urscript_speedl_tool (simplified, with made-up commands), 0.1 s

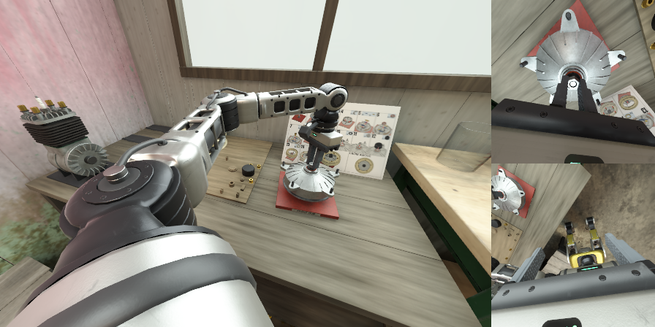R 246 -38 85, 0 100 0, 51 0 -86, 110. L 224 309 453, 0 100 0, -38 0 93, 18. Base. Head 60 35. Camera 450, 0 57 82, 100 0 0

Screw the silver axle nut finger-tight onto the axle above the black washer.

right: speedl(in_tool([0.000, 0.000, 0.000, 0.00, 0.00, 0.00]), a=5)
right: rq_move(0)
left: speedl(in_tool([0.001, 0.000, 0.000, 0.03, -0.06, 0.04]), a=5)
left: rq_move(190)
set_base([0.000, 0.000, 0.00])
set_head([0.00, 0.00])
